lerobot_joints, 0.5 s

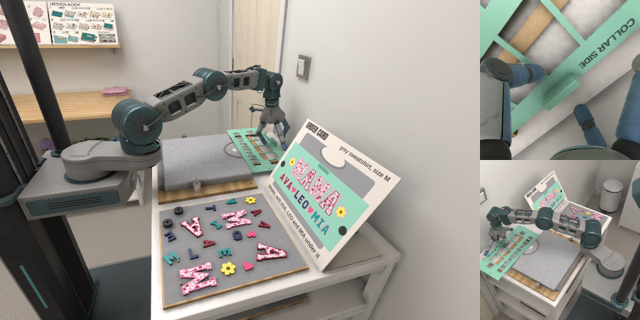R joints 14 -38 66 35 9 72 15, 754 167 41, 12 0 -99, 99 -1 12, 62, tips 0 -40 157, 125 0 138, 0 41 158, -124 0 138. Torso joints 576. Base. Camera 307 -775 507, 26 83 -49, 96 -28 2
{"j1.pos": 14.2, "j2.pos": -38.0, "j3.pos": 66.1, "j4.pos": 35.2, "j5.pos": 9.0, "j6.pos": 71.9, "j7.pos": 15.4, "grip.pos": 39, "thumb_x.pos": 0.0, "thumb_y.pos": -39.8, "thumb_z.pos": 157.5, "index_x.pos": 124.6, "index_y.pos": 0.0, "index_z.pos": 137.6, "middle_x.pos": 0.0, "middle_y.pos": 41.2, "middle_z.pos": 157.8, "ring_x.pos": -124.4, "ring_y.pos": 0.0, "ring_z.pos": 137.7, "t1.pos": 576.1, "forward.pos": 0.0, "left.pos": 0.0, "turn_left.pos": 0.0}

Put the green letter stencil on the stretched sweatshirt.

{"j1.pos": 14.3, "j2.pos": -38.0, "j3.pos": 66.1, "j4.pos": 35.3, "j5.pos": 9.0, "j6.pos": 71.9, "j7.pos": 15.4, "grip.pos": 17, "thumb_x.pos": 0.0, "thumb_y.pos": -23.8, "thumb_z.pos": 156.5, "index_x.pos": 123.6, "index_y.pos": 0.0, "index_z.pos": 138.1, "middle_x.pos": 0.0, "middle_y.pos": 22.4, "middle_z.pos": 156.4, "ring_x.pos": -123.4, "ring_y.pos": 0.0, "ring_z.pos": 138.7, "t1.pos": 576.1, "forward.pos": 0.1, "left.pos": 0.0, "turn_left.pos": 0.0}
